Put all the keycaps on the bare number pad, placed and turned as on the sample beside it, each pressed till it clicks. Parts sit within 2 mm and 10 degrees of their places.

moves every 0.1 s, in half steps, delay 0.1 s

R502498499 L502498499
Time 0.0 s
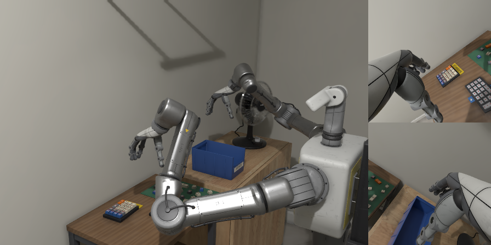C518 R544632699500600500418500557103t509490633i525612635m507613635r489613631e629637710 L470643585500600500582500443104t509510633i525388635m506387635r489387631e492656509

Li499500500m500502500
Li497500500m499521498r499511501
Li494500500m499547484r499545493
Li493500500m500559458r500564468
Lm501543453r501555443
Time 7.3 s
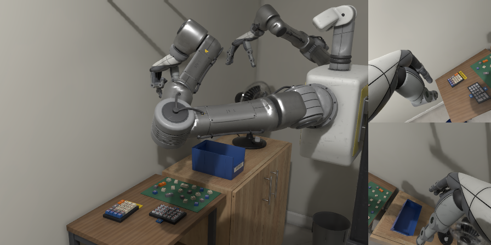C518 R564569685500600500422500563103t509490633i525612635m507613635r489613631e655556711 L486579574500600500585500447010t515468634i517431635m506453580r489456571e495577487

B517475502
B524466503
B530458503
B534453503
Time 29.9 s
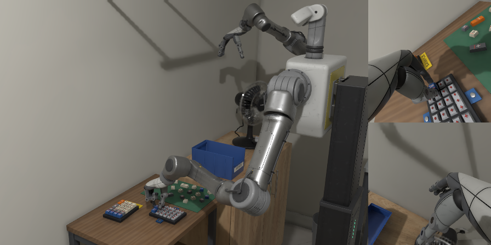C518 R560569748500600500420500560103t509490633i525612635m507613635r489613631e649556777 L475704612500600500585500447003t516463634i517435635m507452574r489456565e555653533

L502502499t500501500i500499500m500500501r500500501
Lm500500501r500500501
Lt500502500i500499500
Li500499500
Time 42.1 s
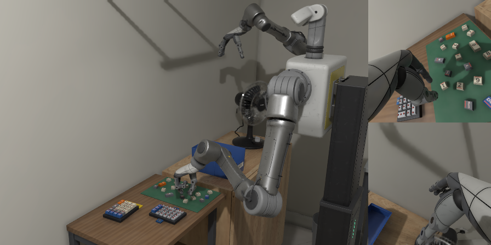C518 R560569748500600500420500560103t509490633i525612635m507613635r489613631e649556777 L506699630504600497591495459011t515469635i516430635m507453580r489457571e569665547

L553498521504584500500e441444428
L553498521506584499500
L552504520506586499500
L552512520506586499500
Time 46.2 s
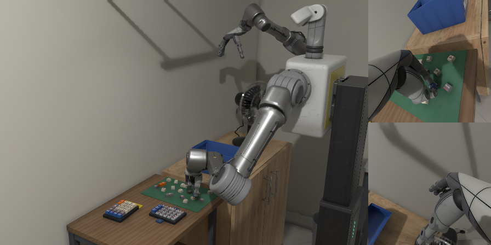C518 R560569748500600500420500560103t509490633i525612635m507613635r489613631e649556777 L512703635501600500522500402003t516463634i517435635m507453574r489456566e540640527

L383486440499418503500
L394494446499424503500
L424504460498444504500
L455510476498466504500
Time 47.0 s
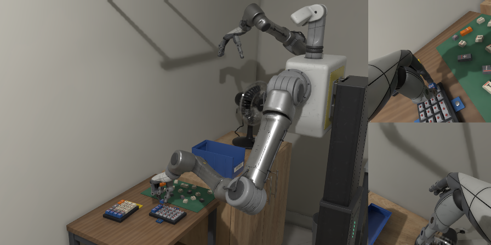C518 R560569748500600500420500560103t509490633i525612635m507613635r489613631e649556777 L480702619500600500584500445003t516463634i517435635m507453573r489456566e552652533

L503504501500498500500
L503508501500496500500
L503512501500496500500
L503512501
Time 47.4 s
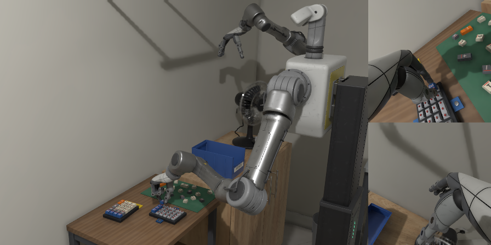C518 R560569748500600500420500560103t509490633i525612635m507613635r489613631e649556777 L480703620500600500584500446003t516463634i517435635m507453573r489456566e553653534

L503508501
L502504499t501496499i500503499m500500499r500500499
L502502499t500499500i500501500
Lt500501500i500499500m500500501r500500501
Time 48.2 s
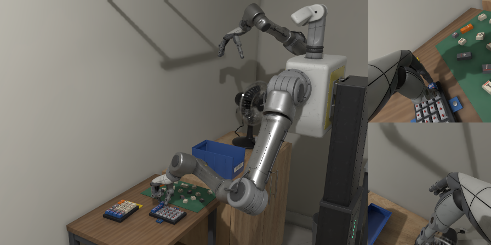C518 R560569748500600500420500560103t509490633i525612635m507613635r489613631e649556777 L480704620500600500585500447005t516464634i517433636m507453574r489456566e553653535

Lt499505500
L502498499t499506500
L502486499t499506501
L502474496499500498500m500500501r500500501
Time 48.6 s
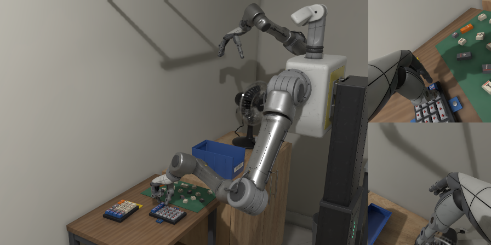C518 R560569748500600500420500560103t509490633i525612635m507613635r489613631e649556777 L480704620500600500585500447009t516467634i516430636m507453574r489456566e553654535

L512478488494500490500t500501500m500500502r500501503
L521490480489500483500t500499500r500501504
L516500483492500486500t500498500m500500502r500501504
L506508491m500500502
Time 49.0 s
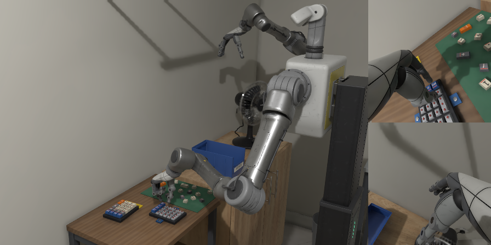C518 R560569748500600500420500560103t509490633i525612635m507613635r489613631e649556777 L483701617507600496585492447013t515470634i516430636m507453575r489457568e550651533

L502512496t500499500m500500502
L503512498m500500502
L503510498m499500502
L503508498m499500502
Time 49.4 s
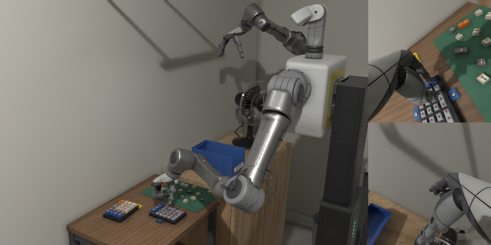C518 R560569748500600500420500560103t509490633i525612635m507613635r489613631e649556777 L483703616509599494585490448011t515469635i516430635m507453578r489457571e550651533

Lm500500502
hold
L503506498
L503496498
L507484500
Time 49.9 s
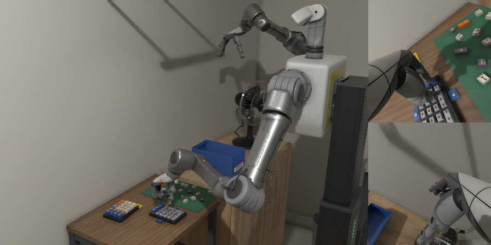C518 R560569748500600500420500560103t509490633i525612635m507613635r489613631e649556777 L483703617509599495585490448011t515469634i516430635m507453580r489457571e550651533

L520478506500506500500
L542478514501512502500
L572486529503522505500
L595494540504528507500
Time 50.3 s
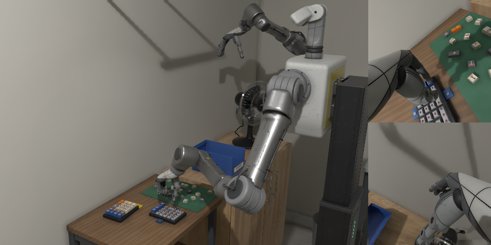C518 R560569748500600500420500560103t509490633i525612635m507613635r489613631e649556777 L489699619507600494581491442011t515469634i516430636m507453580r489457571e551650531

L607498544506532506500
L607502544507532503500
L602512543507530503500
L591524538507528503500
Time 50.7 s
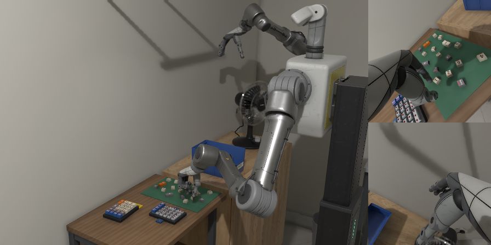C518 R560569748500600500420500560103t509490633i525612635m507613635r489613631e649556777 L512699629502600497566497425011t515469634i516430636m507453580r489457571e559653530

L568532526504522502500
L543530516503514501500
L520520506
hold
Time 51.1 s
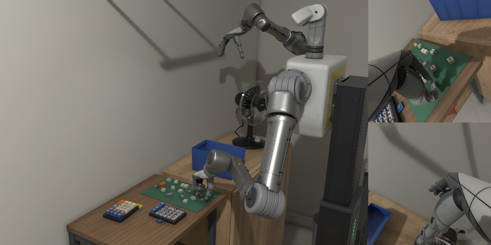C518 R560569748500600500420500560103t509490633i525612635m507613635r489613631e649556777 L525705634500600499555500416011t515469634i516430636m507453580r489457571e566656530

hold
hold
hold
L492506502
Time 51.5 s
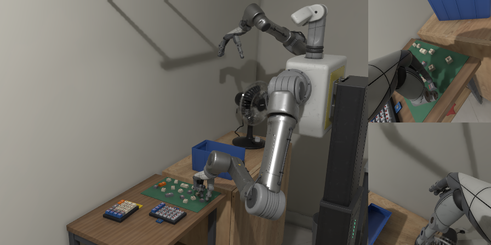C518 R560569748500600500420500560103t509490633i525612635m507613635r489613631e649556777 L525706634500600500555500416011t515469634i516430636m507453580r489457571e567656530

L485514507501498502500
L487514506
L494512501500498500500t500498500i500503500
L499508498t501494500i501506500
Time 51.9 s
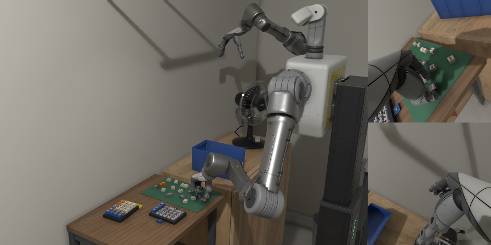C518 R560569748500600500420500560103t509490633i525612635m507613635r489613631e649556777 L522708636500600500556500417011t515469634i516430636m507453580r489457571e566657532

hold
Lt501495500i501506500
L502500499t500499499i500502499
Lt500495498i500506498m500500499r500499499
Lm500500497r500500497
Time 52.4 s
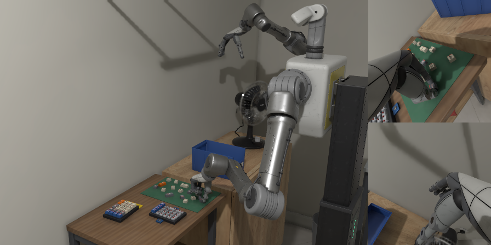C518 R560569748500600500420500560103t509490633i525612635m507613635r489613631e649556777 L522709636500600500556500417004t516465635i517435636m507453580r489457571e566657532

L502496499t501494499
L502484499i501505499m500500496r500500497
L501472497500498500500m500500497r500499497
L489472490500486500500t500495499m500500497
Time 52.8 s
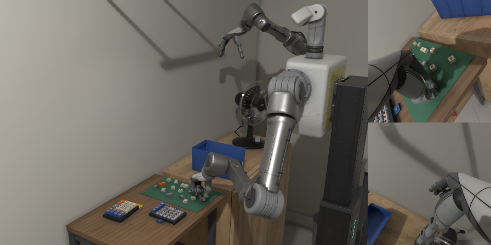C518 R560569748500600500420500560103t509490633i525612635m507613635r489613631e649556777 L522707636500600500556500417003t516464634i517435636m507453576r489457567e566657532

L477478481500470500500
L459484471500448500500m500500498r500499499
L445488464500432500500
L439488458498422501500
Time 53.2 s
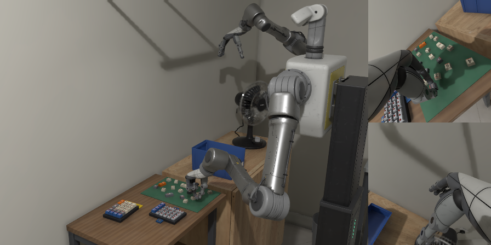C518 R560569748500600500420500560103t509490633i525612635m507613635r489613631e649556777 L515703631501600501577500437003t516464635i517436636m507453574r489455565e571660535

L438486456498420501500e537538571
L438486456498420501500e519532577
L435488456497420502500e507530587
L435494456497420502500e496526592
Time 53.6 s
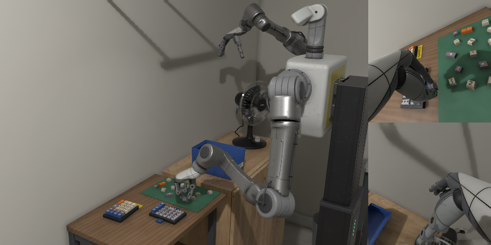C518 R560569748500600500420500560103t509490633i525612635m507613635r489613631e649556777 L501700622501600501600499491003t516464635i517436636m507453573r489455565e580667549

L438496456497420502500e481520591
L438498456497420502500e453508572
L439500458498420501500e436500563
L439502458498424501500e440498570
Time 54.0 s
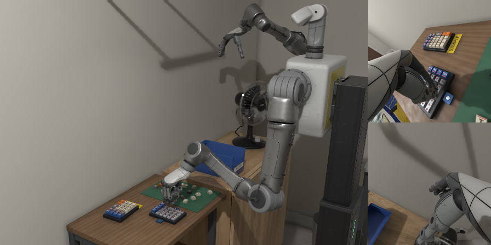C518 R560569749500600500420500560103t509490633i525612635m507613635r489613631e649556777 L488700612500600501588499548003t516464635i517436636m507453573r489455565e576671566

L444504462498430501500e446494573
L460506473497448499500e456492555
L476506484497468499500
L489504490498486501500
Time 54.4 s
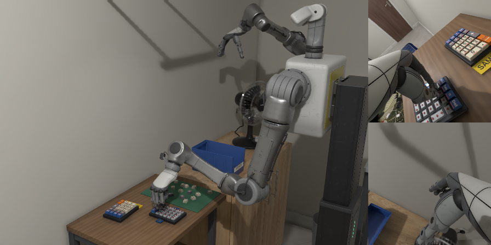C518 R560569749500600500420500560103t509490633i525612635m507613635r489613631e649556777 L477701606501600501558499581003t516464635i517436636m507453573r489455565e565670579

L497500495498496501500
hold
hold
hold
hold
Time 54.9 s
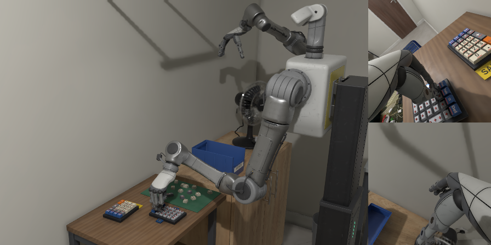C518 R560569748500600500420500560103t509490633i525612635m507613635r489613631e650556777 L476702605500600500555500584003t516464635i517436636m507453573r489455565e563670581

hold
L499498498
hold
hold
L501500497
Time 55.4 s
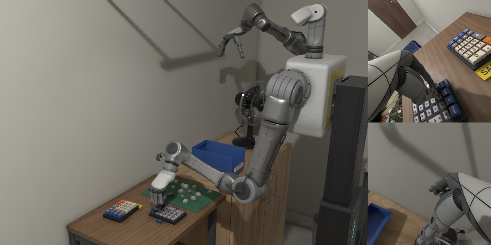C518 R560569748500600500420500560103t509490633i525612635m507613635r489613631e650556777 L476702605500600500555500583003t516464635i517436636m507453573r489455565e563670581

hold
L502502499501494502500
L502506499501486502500
L502510499500486500500
L502512499
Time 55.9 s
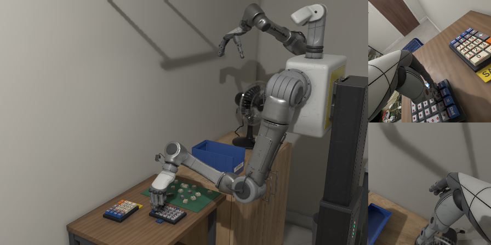C518 R560569748500600500420500560103t509490633i525612635m507613635r489613631e650556777 L476703605500600500550500587003t516464635i517436636m507453573r489455565e563670582

L501510497500498500500
L501506497
Lt500497499i500502499
Lt500499500i500499500
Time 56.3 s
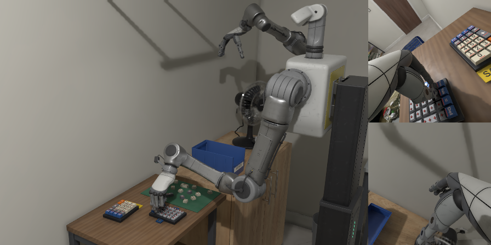C518 R561569748500600500420500560103t509490633i525612635m507613635r489613631e650556777 L476704605500600500548500588003t516464635i517436636m507453573r489455565e563670583

Lt500501500
hold
Lt500502500i500499500
Lt500503500
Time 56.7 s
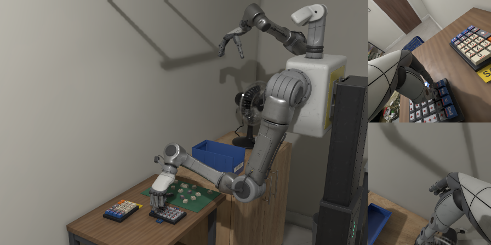C518 R560569749500600500420500560103t509490633i525612635m507613635r489613631e649556777 L476704605500600500548500588005t516464634i517434636m507453573r489455565e563670584

Lt499506500i499495500
L502500499t499507500m500500502r500501503
L502494499t499507500i499497499m500500505r500501505
L502480499t499505500m499500506r500501505
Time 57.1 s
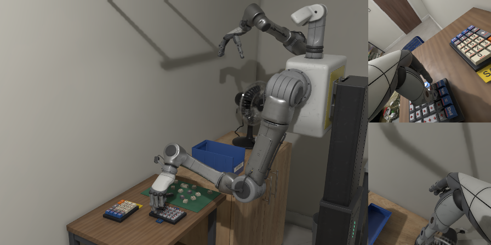C518 R560569748500600500420500560103t509490633i525612635m507613635r489613631e649556777 L476704605500600500548500588011t515469634i516430636m507453574r489455566e563670583

L506474501505500497500t500499500i500501500m499501504
L514484510515500493500m499500502r500501502
L517496516518500491500m500500501
L512504512510500494500m500499501
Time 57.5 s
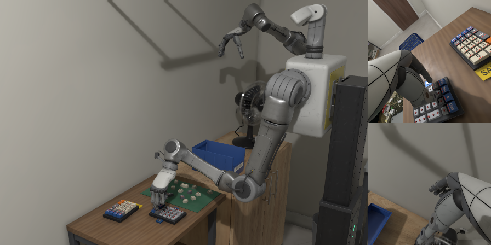C518 R560569748500600500420500560103t509490633i525612635m507613635r489613631e650556777 L478701607503600507548492587012t515470634i516430636m506454579r489457571e563670585

L504508502t500499500
L500514500
L502512499
L502508499
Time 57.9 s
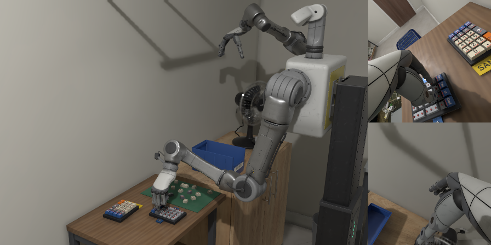C518 R560569748500600500420500560103t509490633i525612635m507613635r489613631e650556777 L479703608505599509548489587011t515469634i516431636m507453580r489457571e564670586

hold
Li500499500
hold
L502502499
L502490499
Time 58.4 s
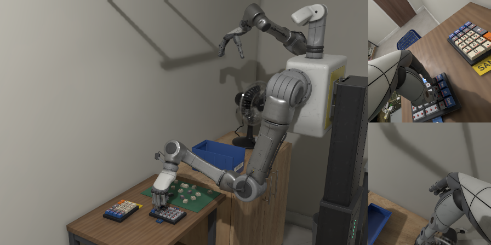C518 R561569749500600500420500560103t509490633i525612635m507613635r489613631e649556777 L479703608505599509548490587011t515469634i517431635m507453580r489457571e564670586

L506480506502504499500i499499500
L515476521500512500500e499500498
L532482544497522502500e511504498
L548490569495536503500e524506501
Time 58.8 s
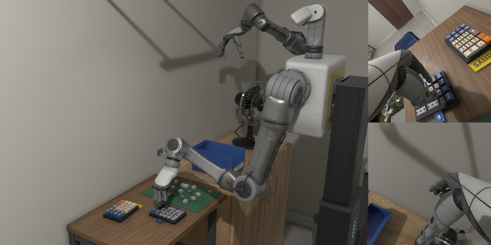C518 R560569748500600500420500560103t509490633i525612635m507613635r489613631e649556777 L481699612505600508553490584011t515469634i516430635m507453580r489457571e565670586

L556496587494546506500e530506503
L559500593494548506500e530506503
L558506591496546505500e525504503
L557518585498544504500e523504500
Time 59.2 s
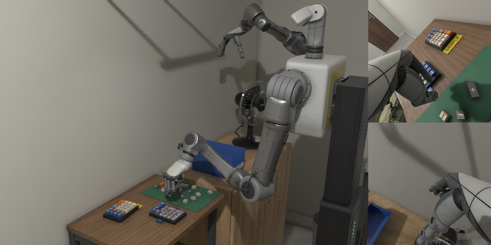C518 R561569749500600500420500560103t509490633i525612635m507613635r489613631e649556777 L493698631503600502578497563011t515469634i516430635m507453580r489457571e571671586

L549528571498538504500e518502496
L532532548500526504500
L517528524501516502500
L507514507
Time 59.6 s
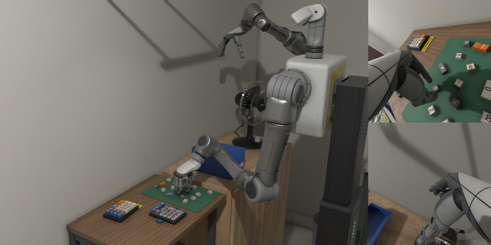C518 R561569749500600500420500560103t509490633i525612635m507613635r489613631e649556777 L502704644500600499591501542011t515469634i516430635m507453580r489457571e575672585

L502504499
hold
hold
L495506489
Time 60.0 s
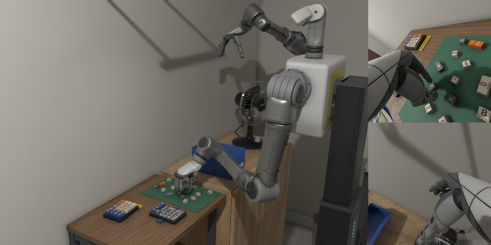C518 R560569749500600500420500560103t509490633i525612635m507613635r489613631e649556777 L502706645500600499591500540011t515469634i516430635m507453580r489457571e576672585

L489514483
L492516486
L496512490t500499500i500501500
L500506496t501495500i501505500
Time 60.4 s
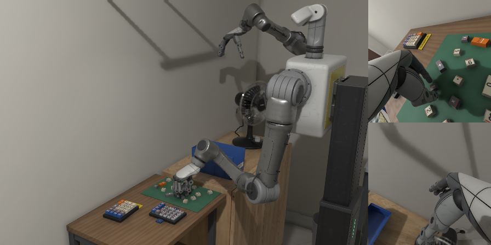C518 R560569749500600500420500560103t509490633i525612635m507613635r489613631e649556777 L501709643500600499591500540011t515469634i516430635m507453580r489457571e576672583

L501502497
Li501505500
Lt500496500i500505500
Lt500499500i499500500
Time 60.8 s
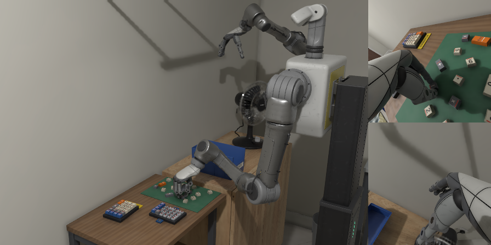C518 R561569749500600500420500560103t509490633i525612635m507613635r489613631e649556777 L501709643500600500591500541005t516465634i517434636m507453580r489457571e576672583

Lt500497499i500504499m500500499r500500499
L499498498t500496498i501504498m500500497r500500497
L499486498t500494498i501506498
L500472496m500500497r500500497
L492468484500494500500t500494499m500500497r500500497
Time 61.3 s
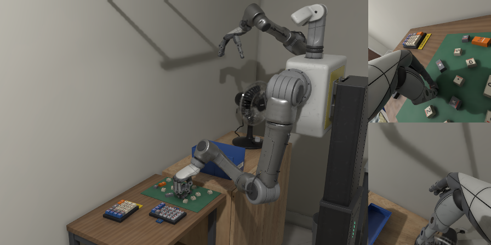C518 R560569749500600500420500560103t509490633i525612635m507613635r489613631e649556777 L500708643500600500591500540004t516464634i517436635m507453578r489457569e576672583

L481470465500484500500t500495499m500500497r500499497
L463474440500472500500t500495499m500500497e479498501
L449478421500462500500e473496498
L445486414500458500500e471496499
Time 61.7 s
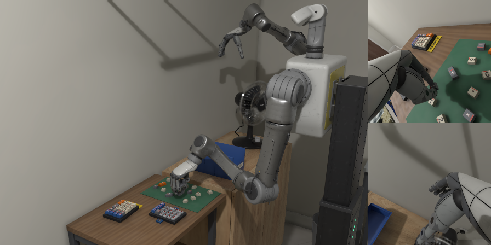C518 R561569749500600500420500560103t509490633i525612635m507613635r489613631e649556777 L496702636500600500586500551003t516464634i517436635m507452575r489456565e574672583

L445492411500458500500e471494502
L447498415498460501500e468494501
L453502423498464501500e468494501
L466508441498472501500e475494501
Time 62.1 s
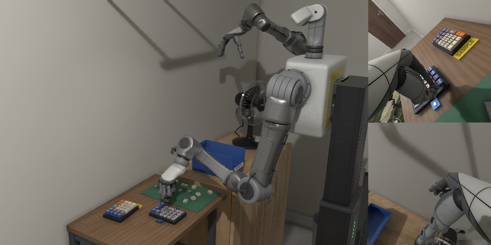C518 R560569748500600500420500560103t509490633i525612635m507613635r489613631e649556777 L484700617500600501567499575003t516464634i517436635m507452574r489456565e568671583

L478508464500482500500e482496502
L491506482
L499502494498498501500
hold
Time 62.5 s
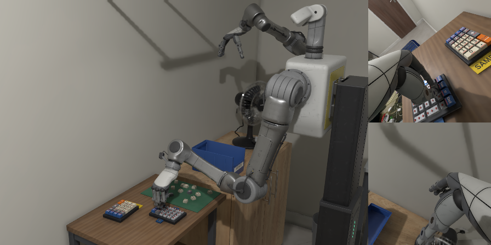C518 R560569748500600500420500560103t509490633i525612635m507613635r489613631e649556777 L478702609500600501555499584003t516464634i517436635m507452574r489456565e564670583

hold
L503502498500498500500
L503506498500496500500
L503508498
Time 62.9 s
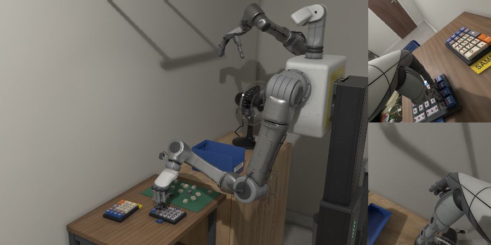C518 R560569748500600500420500560103t509490633i525612635m507613635r489613631e649556777 L479702609500600500554500584003t516464634i517436635m507452574r489456565e565670583

L502506499
L502504499
Lt500496499i500503499m500500499r500499499
Lt500499500i500501500r500500499
